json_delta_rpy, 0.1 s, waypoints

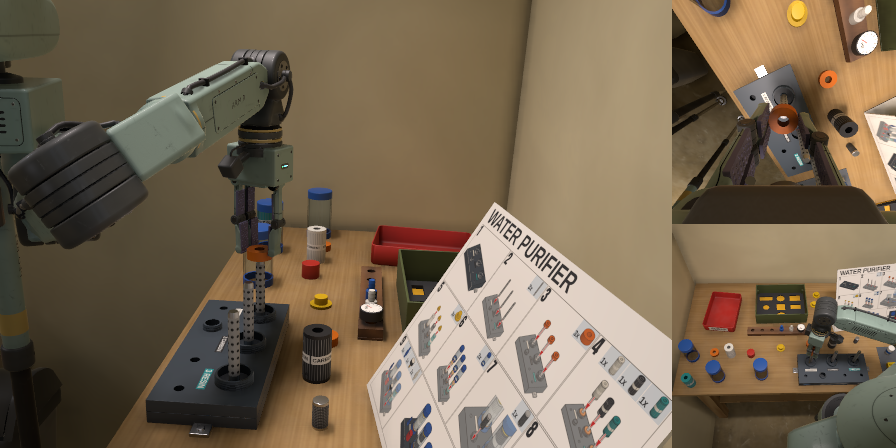R 516 -38 158, 0 0 -100, 77 -64 1, 36. Base. Camera 437 -935 459, 20 94 -29, 98 -20 4

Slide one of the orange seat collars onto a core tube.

{"arm": {"position": {"x": 0.3, "y": 0.5, "z": -16.4}, "rotation": {"roll": 0.1, "pitch": -0.1, "yaw": 0.0}, "grip": 0.00}, "base": {"forward": -0.3, "left": 0.0, "turn_left": 0.0}}
